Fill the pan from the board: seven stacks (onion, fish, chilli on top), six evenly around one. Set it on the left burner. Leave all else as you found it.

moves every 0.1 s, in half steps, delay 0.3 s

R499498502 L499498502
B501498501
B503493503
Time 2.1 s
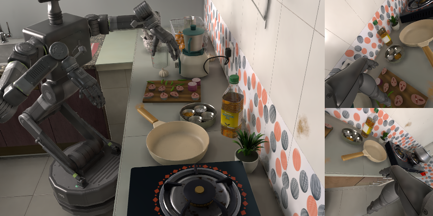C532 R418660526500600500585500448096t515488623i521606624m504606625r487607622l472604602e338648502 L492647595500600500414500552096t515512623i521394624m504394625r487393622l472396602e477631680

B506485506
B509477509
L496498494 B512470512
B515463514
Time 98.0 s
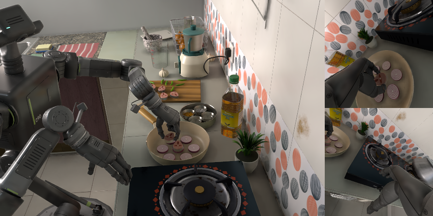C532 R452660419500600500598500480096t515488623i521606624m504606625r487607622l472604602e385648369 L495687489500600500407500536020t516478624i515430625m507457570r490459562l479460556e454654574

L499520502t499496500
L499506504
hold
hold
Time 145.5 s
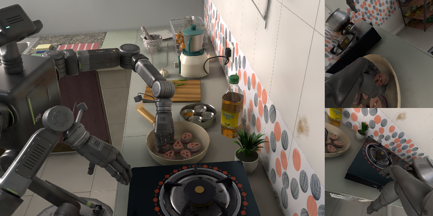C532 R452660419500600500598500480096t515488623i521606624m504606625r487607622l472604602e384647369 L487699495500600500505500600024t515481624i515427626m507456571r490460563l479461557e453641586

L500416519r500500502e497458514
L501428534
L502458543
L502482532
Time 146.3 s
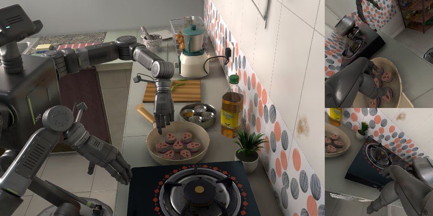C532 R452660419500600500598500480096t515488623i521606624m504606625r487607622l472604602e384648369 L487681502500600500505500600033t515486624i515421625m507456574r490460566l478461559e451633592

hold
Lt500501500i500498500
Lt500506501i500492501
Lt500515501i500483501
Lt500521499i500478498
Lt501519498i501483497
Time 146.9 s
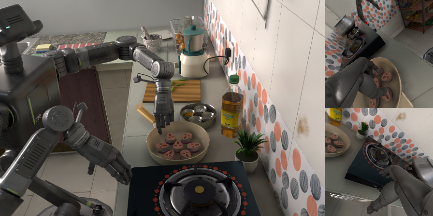C532 R452660419500600500598500480096t515488623i521606624m504606625r487607622l472604602e384648369 L487681502500600500505500600033t515486624i515421625m507456574r490460566l478461559e451633592

hold
Li500497499
hold
Lt500501500
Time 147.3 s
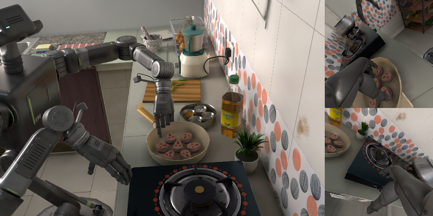C532 R452660419500600500598500480096t515488623i521606624m504606625r487607622l472604602e384648369 L487681502500600500505500600061t515504625i515400625m507456574r490460566l478461559e451633592

hold
hold
L502500526500494500500t500496502i500510502
L504502550500484500500t500490501i500515501
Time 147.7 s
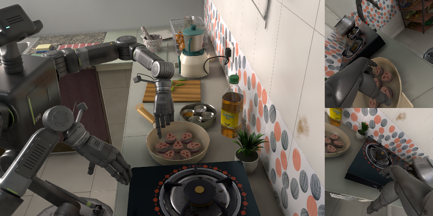C532 R452660419500600500598500480096t515488623i521606624m504606625r487607622l472604602e384648369 L487681502500600500505500600072t515512623i515395624m507456574r490460566l478461559e451633592

L508504577500476500500t500488501i500516496l500500501
L508504589500470500500t500489500i500512490e455494565
L511504599500468500500t500490496i501511484e447492569
L511506599500468500500t500489489i501510487e445496564
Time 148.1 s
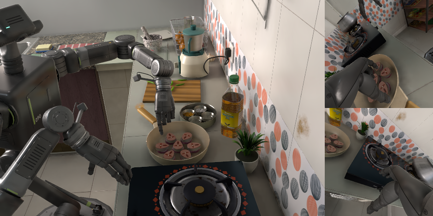C532 R452660419500600500598500480096t515488623i521606624m504606625r487607622l472604602e384648369 L488682508500600500498500600058t516505624i515408625m507456574r490460566l478461559e449633596

L511508601500466500500t500488483i501510493e442500561
L509506598500466500500t500490486i501510498e442498554
L511506601500466500500t500490493i501511500
L511504599500468500500t501490498i501505500
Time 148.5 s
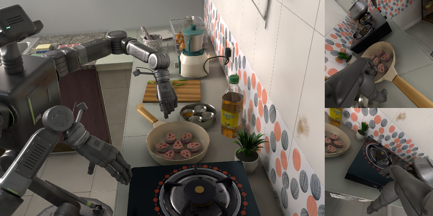C532 R452660419500600500598500480096t515488623i521606624m504606625r487607622l472604602e384648369 L491683529500600500475500597035t516490617i516424608m507456574r490460566l478461560e438632610

L509506598502468501500t501490500
L509506598503466499500t500501499i500501499m500500499r500500499l501500499
L510506596501466498500i500502500m500500501r499500500l501500500
L511506599500466500500t500499499
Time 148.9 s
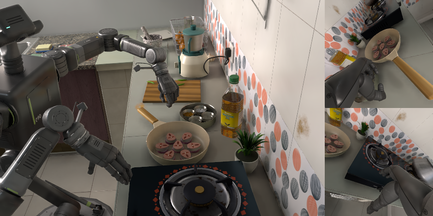C532 R452660419500600500598500480096t515488623i521606624m504606625r487607622l472604602e384648369 L493685547500600499455501589019t516478607i517434608m507456574r490460566l478461560e426632620

L511506599500468500500t501497500r500500501
L511506599500468500500t501496500
L509506598500466500500t501496500
L511508599502466501500t500499500i500502499m500500499r500500499l500500499
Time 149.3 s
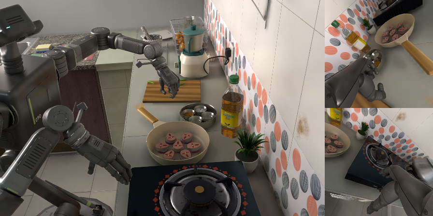C532 R452660419500600500598500480096t515488623i521606624m504606625r487607622l472604602e385648369 L495686567500600500435500576017t516477606i518435608m507456574r490460566l479461560e415632627

L511510599503466499500t500499500i500500499m499500500r500500499l500501500
L511512594501468498500t500499500i500501500m500500499l500500499
L509518592500468500500i500501500m500500498r500500498l500500498
L508524583500470500500i500500501m500501500r500500501l501500500
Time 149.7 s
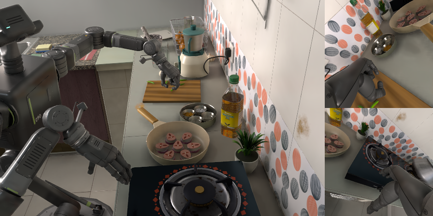C532 R452660419500600500598500480096t515488623i521606624m504606625r487607622l472604602e385648369 L498688591500600500417500555011t517472606i518436607m507456574r490460566l479461559e407632630

L507534561502478501500t500499500i500499500m500500501r500500501l500500501
L503536535502486501500
L500526513
L499508504501496498500
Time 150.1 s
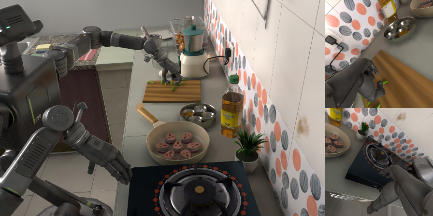C532 R452660419500600500598500480096t515488623i521606624m504606625r487607622l472604602e385648369 L500692608500600499407500538010t517471606i518437607m506456573r490460565l479461558e403632631

hold
L499496497
L499498497t500497500i500502500
L501512498t500495500i500505500
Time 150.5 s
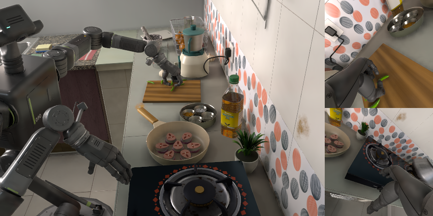C532 R452660419500600500598500480096t515488623i521606624m504606625r487607622l472604602e385648369 L501698613500600500405500531010t517470606i518436607m506456574r490460566l478461560e403633631

L501528498
L499526497i500505500
L499514497i500505500
Lt500499500i500505500
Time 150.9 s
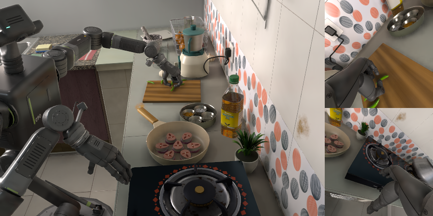C532 R452660419500600500598500480096t515488623i521606624m504606625r487607622l472604602e385648369 L501700613500600500405500531005t517467606i518439608m506456574r490460566l478461560e404633631

Lt500498500i500505500
Lt500501500i500501500
Lt500500499i500501499m500500499r500500499l501500499
Lm500500498r500499498l501500498
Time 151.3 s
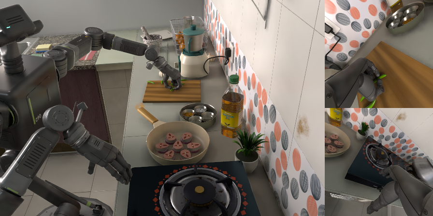C532 R452660419500600500598500480096t515488623i521606624m504606625r487607622l472604602e385648369 L501703612500600500405500531000t517465606i519444608m507456574r490460566l478461560e404634631

Lt500498499i500502499m500500497
L498490499r500499498l500500498
L498480499m500500498
L499462497t501498500
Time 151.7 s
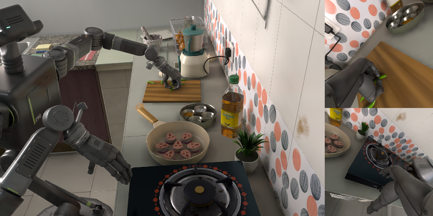C532 R452660419500600500598500480096t515488623i521606624m504606625r487607622l472604602e385648369 L501703612500600500405500531000t517465606i519445608m507456573r490460564l479461558e404634631

L499452497r500500499
L499462497
hold
hold
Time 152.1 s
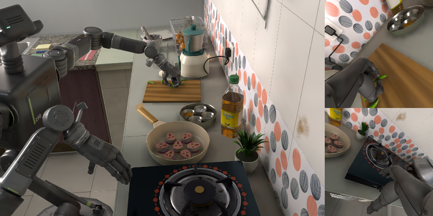C532 R452660419500600500598500480096t515488623i521606624m504606625r487607622l472604602e385648369 L501700612500600500405500531000t517465606i519445608m507456571r490459563l479461557e404633631

L500498500
L500496494
L501484466500498500500
L501472435500496500500
L500470405500494500500
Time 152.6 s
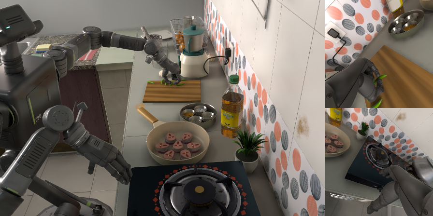C532 R452660419500600500598500480096t515488623i521606624m504606625r487607622l472604602e385648369 L501695612500600500405500531000t518465607i519445608m507456570r490459562l479461557e403632632

L501474389502494501500
L503480383500494500500
L503486383500492500500
L502490380500492500500
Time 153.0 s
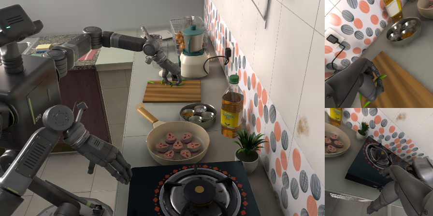C532 R452660419500600500598500480096t515488623i521606624m504606625r487607622l472604602e385648369 L501691601500600500404500528000t518465607i519445608m507456570r490459562l479461557e404632631

L502492380500492500500
L502496382500492500500e567506463
L502496382500492500500e572504457
L502496380500492500500e574508449
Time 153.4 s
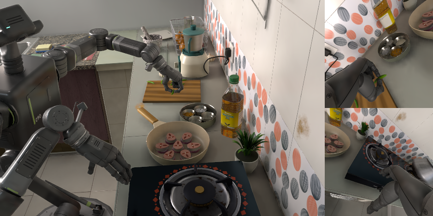C532 R452660419500600500598500480096t515488623i521606624m504606625r487607622l472604602e385648369 L502688577500600500403500524000t518465607i519445608m507456570r490459562l479461557e414634627

L502496382498492499500e575510439
L500496380498492499500e576508431
L500496382500494500500
L502498382500494500500
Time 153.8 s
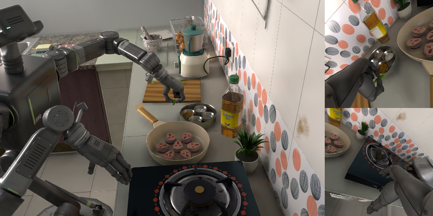C532 R452660419500600500598500480096t515488623i521606624m504606625r487607622l472604602e385648369 L503688552500600501402500518000t518465607i519445608m507456570r490459562l479461557e429636618

L502500382500492500500
L501506384500492500500e560508402
L501512384501494498500e553508398
L502526393501494498500e544514399
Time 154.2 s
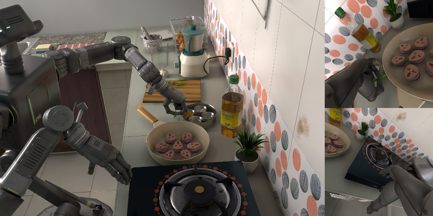C532 R452660419500600500598500480096t515488623i521606624m504606625r487607622l472604602e385648369 L503688527500600500401500513000t518465607i519445608m507456570r490459562l479461557e444638602

L500540407500494500500
L499542441
L498536474498498499500
L499524497
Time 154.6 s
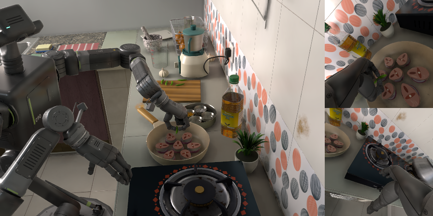C532 R452660419500600500598500480096t515488623i521606624m504606625r487607622l472604602e384648369 L504690506500600500400500509000t518465607i519445608m507456570r490459562l479461557e455640582

hold
hold
hold
Li500501500
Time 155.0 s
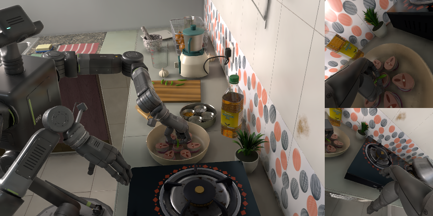C532 R452660419500600500598500480096t515488623i521606624m504606625r487607622l472604602e385648369 L504699495500600500400500506000t518465607i519445608m507456570r490459562l479461557e457645573

L499500502t500499500i500501500
Lt500501500i500499500
Lt500502500
Lt500502500i500498500
L497496503t500503500i499497500
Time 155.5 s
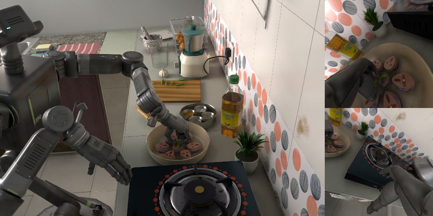C532 R452660419500600500598500480096t515488623i521606624m504606625r487607622l472604602e385648368 L504699495500600500400500506000t518465607i519445608m507456570r490459562l479461557e457645573

L496482505500498500500t500506501i499492500m500500502r500500501l500500501
L495464515500494500500t500504500r500500502l500500502
L490452543500488500500m500500502
L482450574500484500500t500500499m500500502r500500502l500500502e485472558
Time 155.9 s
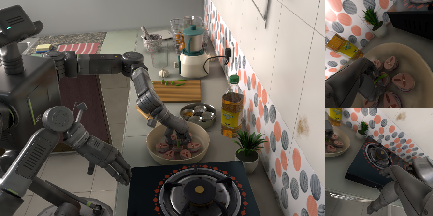C532 R452660419500600500598500480096t515488623i521606624m504606625r487607622l472604602e385648368 L504699495500600500400500506003t518467607i519443608m507456570r490459562l479461557e457645574

L476462597500480500500i500499500e475476576
L474476609500478500500r500501501e466484582
L473488611500476500500e460492582
L473492613500476500500
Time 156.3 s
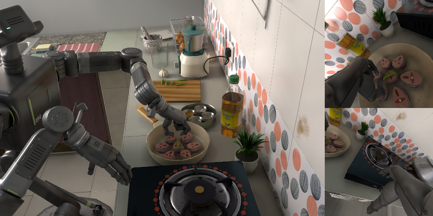C532 R452660419500600500598500480096t515488623i521606624m504606625r487607622l472604602e385648368 L502691503500600500400500498010t518471607i518436608m507456573r490459565l479461559e456641580

L472496609500478500500
L472498609502478501500
L473500611502478501500
L471502611499478502500
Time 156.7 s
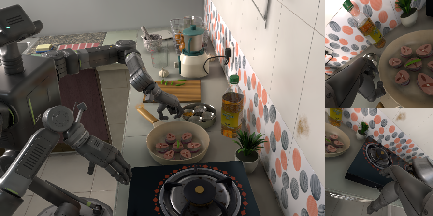C532 R452660419500600500598500480096t515488623i521606624m504606625r487607622l472604602e384648369 L497688523501600500401501484010t518471606i518435608m507456574r490460566l478461560e447639598

L471502611499478502500e430484565
L472500609500478500500
L474500607502478501500
L474500609502478501500
